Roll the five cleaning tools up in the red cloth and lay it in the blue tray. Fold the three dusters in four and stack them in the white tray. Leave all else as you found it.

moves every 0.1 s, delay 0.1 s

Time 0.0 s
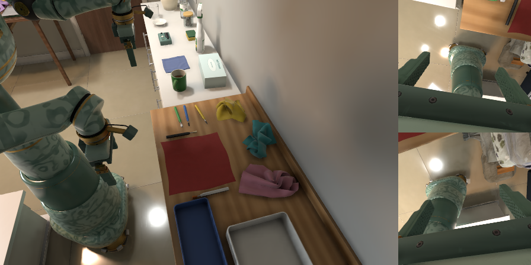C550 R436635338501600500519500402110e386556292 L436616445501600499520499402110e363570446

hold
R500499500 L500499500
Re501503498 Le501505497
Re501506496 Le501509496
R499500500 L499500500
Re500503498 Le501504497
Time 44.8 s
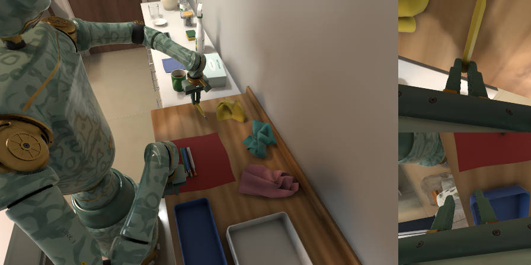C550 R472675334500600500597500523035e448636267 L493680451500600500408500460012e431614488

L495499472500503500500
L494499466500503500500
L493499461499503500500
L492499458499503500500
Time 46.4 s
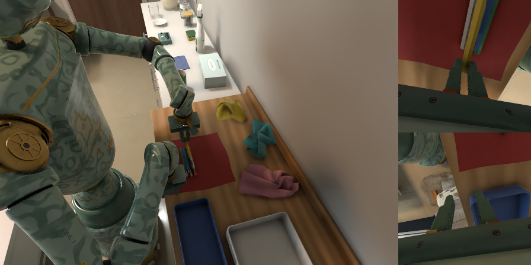C550 R472675334500600500597500523035e448636267 L482680395500600500403500476012e450618459

L500514497
L499512498
L499508498
L499505499
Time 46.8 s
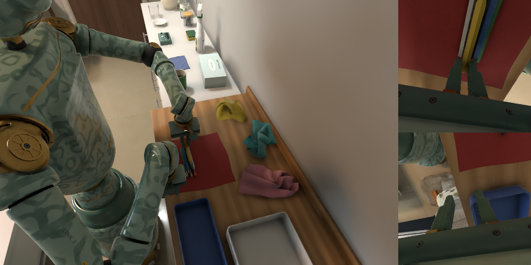C550 R472675334500600501597500523035e449636267 L482686393500600500403500476012e449622457

hold
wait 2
L500499500
hold
L500498500
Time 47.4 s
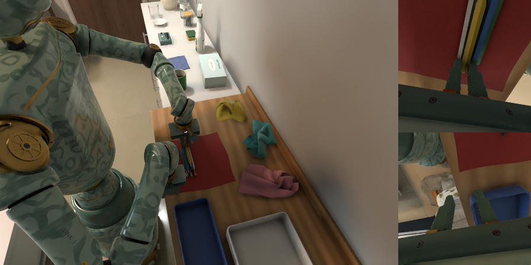C550 R472675334500600501597500523035e449636267 L482687393500600500403500476012e448623456

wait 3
L500500500500500500510
L500500500500500500507
hold
hold
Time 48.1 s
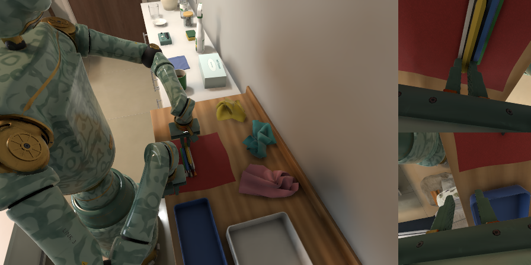C550 R472675334500600501597500523035e449636267 L482687393500600500403500476012e449623456

hold
hold
hold
hold
hold
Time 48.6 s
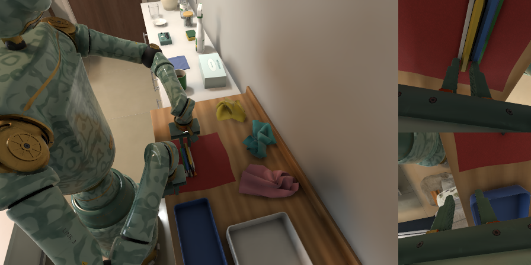C550 R472675334500600501597500523035e449636267 L482687393500600500403500476019e449623456

hold
R500500501499507500500 L499492501500494500500
R500501502499513500500e501502503 L498485502500488500500
R499501503500515499500 L498483503500486500500
R498501504500516499500 L498485503500486500500
